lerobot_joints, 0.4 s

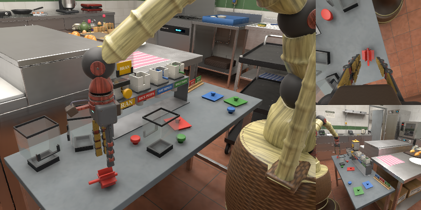R joints -56 19 28 84 0 49 159, 373 500 114, -1 -1 -100, -97 24 0, 53. Torso joints 110. Base. Camera -149 815 566, 64 -64 -43, -70 -72 3
{"j1.pos": -55.5, "j2.pos": 18.9, "j3.pos": 28.2, "j4.pos": 83.9, "j5.pos": 0.0, "j6.pos": 49.3, "j7.pos": 159.2, "grip.pos": 40, "t1.pos": 110.2, "forward.pos": 0.0, "left.pos": 0.0, "turn_left.pos": 0.0}

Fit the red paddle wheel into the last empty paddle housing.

{"j1.pos": -55.7, "j2.pos": 20.0, "j3.pos": 28.9, "j4.pos": 83.7, "j5.pos": -0.5, "j6.pos": 47.5, "j7.pos": 160.3, "grip.pos": 40, "t1.pos": 110.1, "forward.pos": -0.1, "left.pos": -0.1, "turn_left.pos": 0.0}
